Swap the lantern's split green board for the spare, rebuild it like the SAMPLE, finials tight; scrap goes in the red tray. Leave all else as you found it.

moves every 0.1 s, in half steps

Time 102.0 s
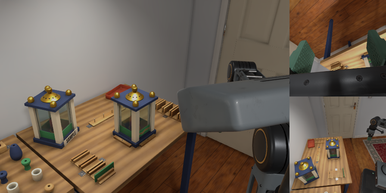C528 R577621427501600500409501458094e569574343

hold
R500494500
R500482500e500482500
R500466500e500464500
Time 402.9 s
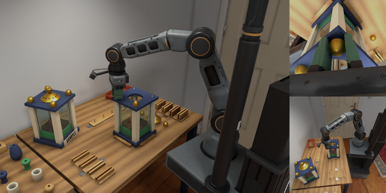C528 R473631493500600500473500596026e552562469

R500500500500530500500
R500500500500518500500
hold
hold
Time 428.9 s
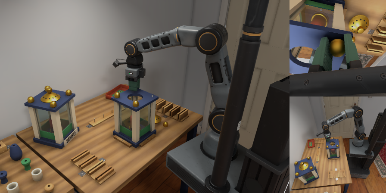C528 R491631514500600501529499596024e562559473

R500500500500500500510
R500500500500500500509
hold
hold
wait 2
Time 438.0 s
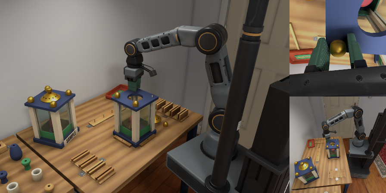C528 R491631514500600500472500404033e561559473

R500500500502378501500
R500500500502378501500
R500500500502378501500
R500498500500380500500
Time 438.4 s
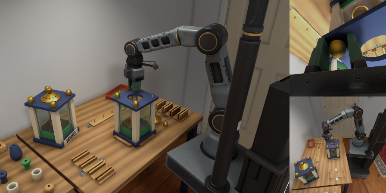C528 R491631514500600500557500418033e562559473

R500500500500380500500
R500500500500378500500
R502500501502378501500
R502500501502378501500
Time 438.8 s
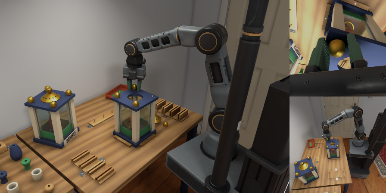C528 R491631514500600500600500493033e562559473

R500500500500380500500
R500500500500380500500
R500500500501388503467
R500500500501428503500
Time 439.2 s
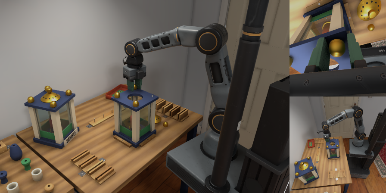C528 R491631514499600500572500569033e562559473

R500500500500474500500
hold
hold
R502500501500500500500
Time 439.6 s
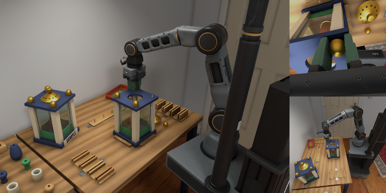C528 R491631514500600500569500572025e562559473

R502500501500508500500
R502500501500546500500
R502500501500588500500
R502498501498608499500
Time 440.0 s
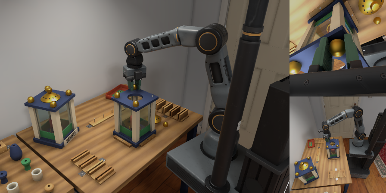C528 R491631514500600500593500538025e562559473

R502498501498614499500
R502498501498614499500
R502498501498614499500
R502498501498614499500
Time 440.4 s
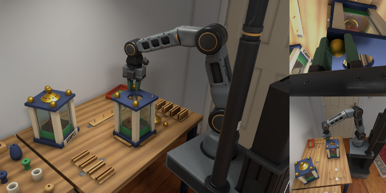C528 R490631514499600500590501457025e562559473

R503498502499614497500
R503498502499614497500
R504498500498614499500
R504498500498616499500
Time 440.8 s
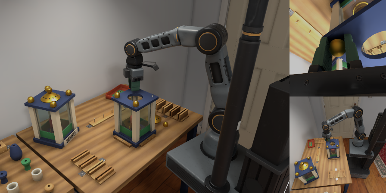C528 R490631514499600501529501404025e562559473

R504498500498616499500
R504498500497616498500
R503498499498616499500
R500498500498616499500
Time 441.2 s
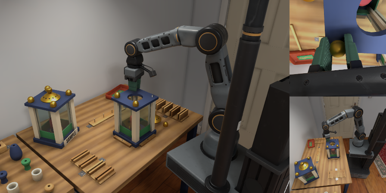C528 R491631514500600500449500414025e562559473

R500498500498614499500
R501498503498614499500
R501500503500616500500
R502500501500616500500
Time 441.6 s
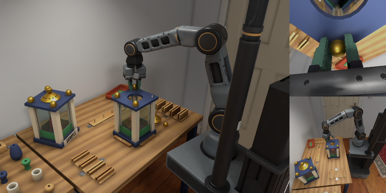C528 R491631514500600500402500481026e561559473

R502500501500614500500
R502500501498614499500
R503500502498616499500
R504500500498616499500
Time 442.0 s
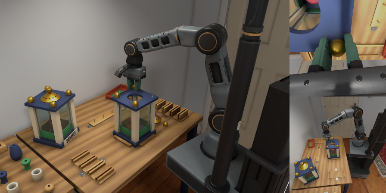C528 R491631514500600500419500559026e561559473

R503500499500616500500
R501500498499616497500
R501500498498610499500
R500500500500586500500
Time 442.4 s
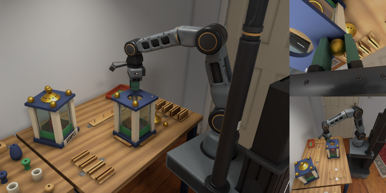C528 R491631514500600500486500599026e561559473

R500500500500560500500
R500500500500538500500
R500500500500524500500
hold
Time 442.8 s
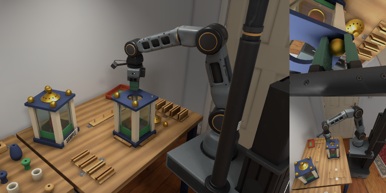C528 R491631514500600500510500600024e562559473

R500500500500506500500
hold
hold
R500500500500502500512
hold
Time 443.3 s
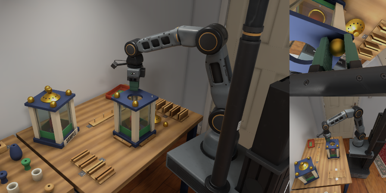C528 R491631514500600500511500599024e562559473

hold
hold
R502494501500500500500
R506466499500490500500
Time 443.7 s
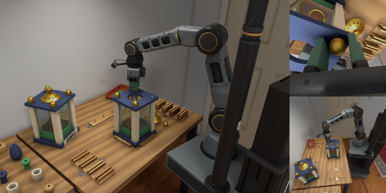C528 R491630514500600500510500599036e562559473

R517438499500474500506
R558448495500438500500
R599478490500402500500
R617518488500386500500
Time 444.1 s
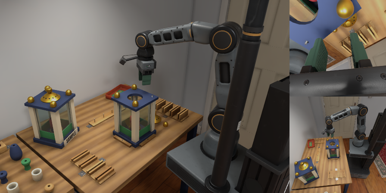C528 R506622512499600500459500591042e572555467

R614550490502380501500
R601578491500378500500
R586594492501380498500
R566610493503380499500
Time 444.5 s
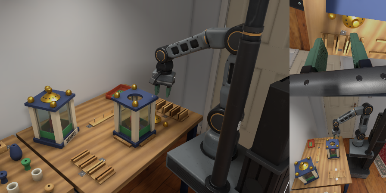C528 R526639511500600500403500525042e584554460

R551618495503380499500
R535618497501384498500
R523614498501390498500
R513594499500410500500
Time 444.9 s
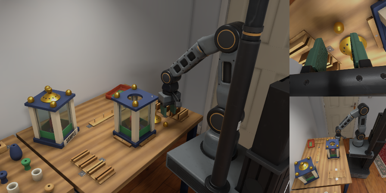C528 R532664510500600500416500446042e577555466

R507568500500436500500
R502534501502466501500
R500510500502488501500
hold
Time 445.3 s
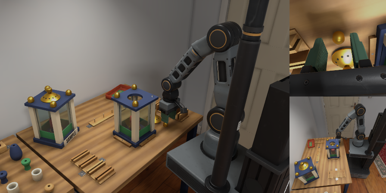C528 R533671510500600500430500429042e572556472

hold
R491524511
R483548520
R485556516
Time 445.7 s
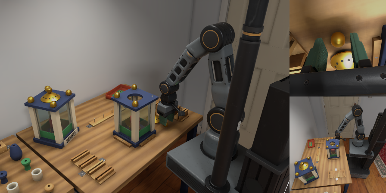C528 R531677512500600500430500429042e567558476

R494546506
R500526500
hold
hold
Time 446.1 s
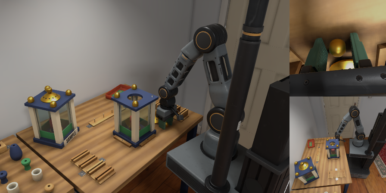C528 R530682513500600500430500429042e562560481

R500500500500500500460
R500500500500500500460
R500500500500500500460
R500500500500500500463
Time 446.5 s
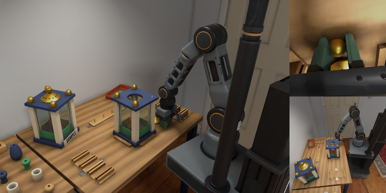C528 R530682513500600500430500429025e562560481

R500500500
hold
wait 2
R500472500500482500500
R500442500500458500500
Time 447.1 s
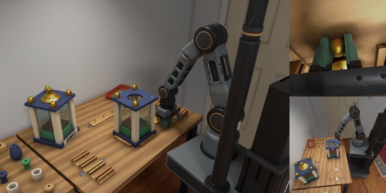C528 R530680513500600500433500425024e564559480

R498422499500428500500
R497416498500404500500
R497410498500392500500
R495408497500390500500
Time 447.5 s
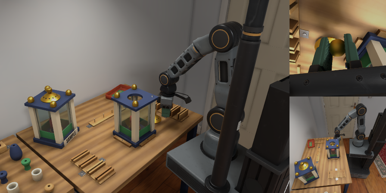C528 R530662512499600500491500400024e575555468

R492408495500388500500
R490410493500388500500
R488410490500388500500
R484410487500388500500
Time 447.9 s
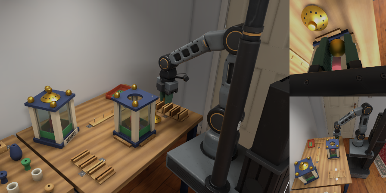C528 R528643511500600500567500426024e584554460

R479412484500388500500
R475414479500388500500
R467420474500388500500
R460430467500390500500
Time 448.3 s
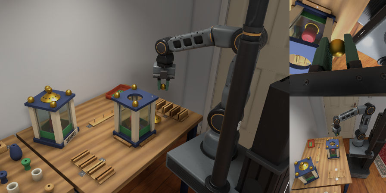C528 R523624506500600500600500499024e589555457

R449456457500392500500
R445484452499398502500
R457512463499416502500
R475528479499438502500
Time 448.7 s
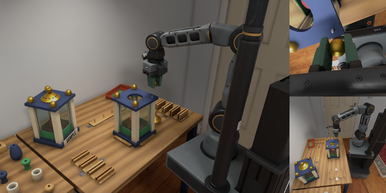C528 R513619498500600500575500566024e587554459

R489524491499466502500
hold
hold
hold
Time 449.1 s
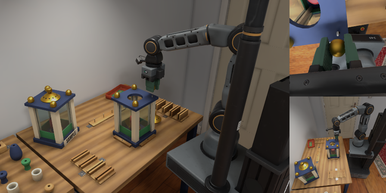C528 R511622496500600500564500577024e585554459

R500514500
R500528500
R500530500
R500522500
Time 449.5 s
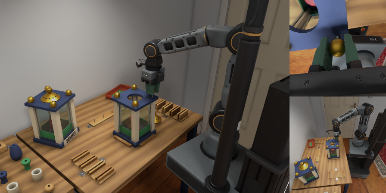C528 R511627496500600500565500576024e584554460

R501514498
R501512498
hold
hold
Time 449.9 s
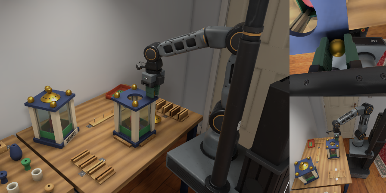C528 R511630496500600500565500576024e584554460

hold
R499504502
R499506502500508500500
R500504500500550500500
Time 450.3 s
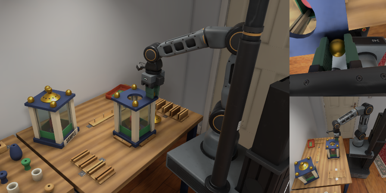C528 R511630496500600500569500572024e584554460

R500502500501594498500
R499500502498616499500
R499500502498620499500
R499500502500622500500
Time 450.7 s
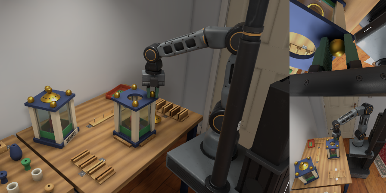C528 R511630496500600500600500496024e584554460

R501500503501622498500
R501500503499622497500
R502500501498622499500
R502500501498620499500
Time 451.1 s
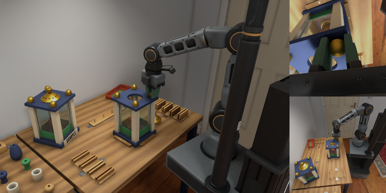C528 R511630496499600500559501419024e584554460

R502500501498620499500
R502500501498622499500
R502500501498622499500
R502500501498620499500
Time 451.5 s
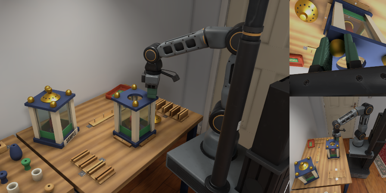C528 R511630496500600501474501403024e584554460

R500500500498620499500
R500500500497622501500
R500500500497622501500
R500500500497622501500
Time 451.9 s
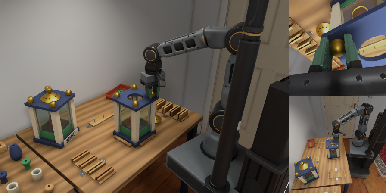C528 R511630496500600500409500459024e584554460

R500500500497620501500
R500500500497620501500
R500500500500622500500
R500500500500622500500
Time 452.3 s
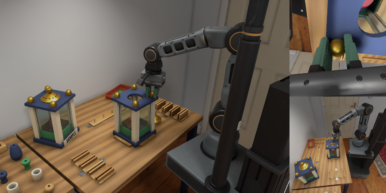C528 R511630496500600500411500546024e584554460

R500500500500620500500
R500500500498620499500
R500500500498622499500
R500500500498622499500
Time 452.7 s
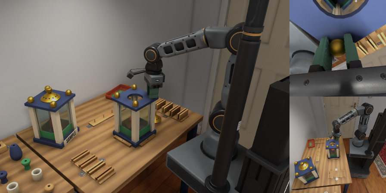C528 R511630496500600500480500598024e584554460

R500500500498612499500
R500500500498572499500
hold
hold
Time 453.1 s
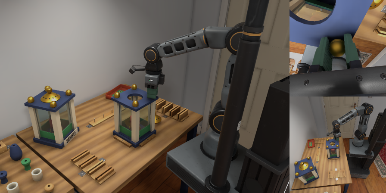C528 R511630496500600500522500597024e584554460

hold
R499500502500502500510
R499500502500502500509
hold
hold
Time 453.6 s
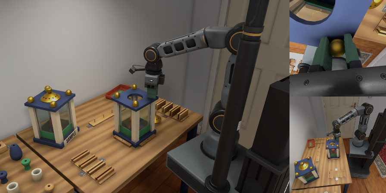C528 R511630496500600500523500597025e584554460

hold
hold
R501500498500472500500
R501500498500426500500
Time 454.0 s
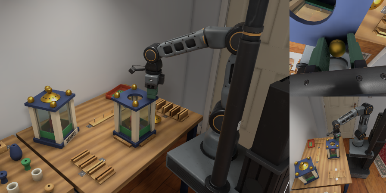C528 R511631496500600500516500599033e584554460

R500500500500392500500
R500500500500380500500
R500500500500378500500
R500500500500378500500
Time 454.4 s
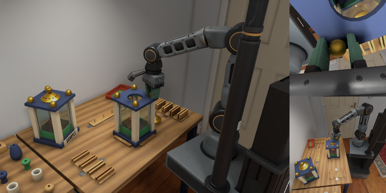C528 R511631496500600500437500578033e584554460

R500500500500380500500
R500500500499380502500
R500500500501378503500
R500500500502378501500
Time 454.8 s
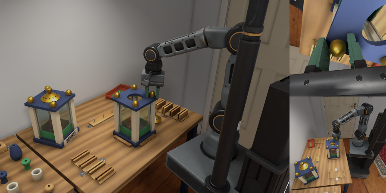C528 R511631496500600500400500500033e584554460

R500500500502378501500
R499500502500380500500
R502500501500380500500
R500500500500380500500
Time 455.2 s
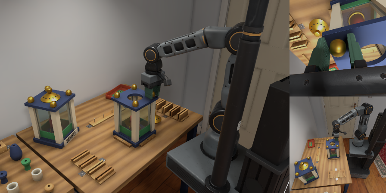C528 R511631496500600500437500422033e584554460

R500498500502378501500
R500500500502378501500
R500500500502380501500
R500500500500380500500
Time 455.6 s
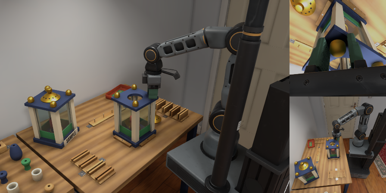C528 R511631496500600500522500402033e584554460

R500500500500378500500
R500500500502378501500
R500500500502380501500
R500500500500380500500
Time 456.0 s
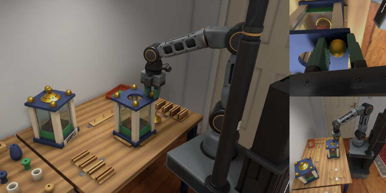C528 R511630496500600500590500456033e584554460

R500500500500378500500
R500500500502378501500
R500500500502380501500
R500500500500380500500
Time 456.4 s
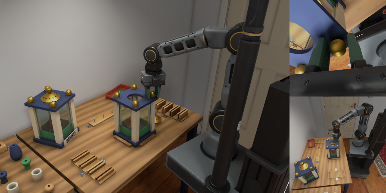C528 R511631496500600500591500542033e584554460

R500500500500406500467
R502500501500452500500
hold
hold
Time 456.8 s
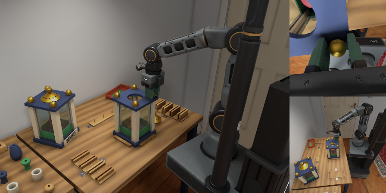C528 R511631496500600500564500577033e584554460

hold
hold
hold
hold
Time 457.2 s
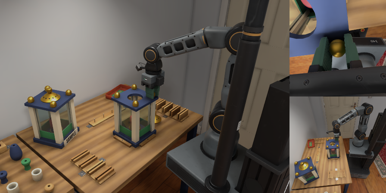C528 R511631496500600500565500576025e584554460

R500498500500526500500
R500498500500574500500
R500500500500610500500
R500500500500620500500
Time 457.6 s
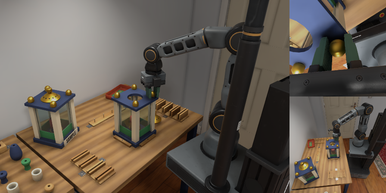C528 R511631496500600500596500529025e584554460

R500500500500620500500
R500498500498620499500
R500498500498622499500
R500500500500622500500
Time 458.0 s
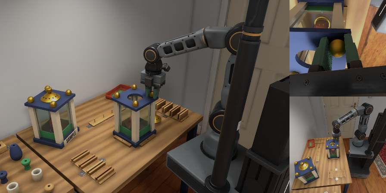C528 R511631496500600500582500443025e584554460

R500500500500620500500
R500498500498620499500
R500498500498622499500
R500498500498622499500
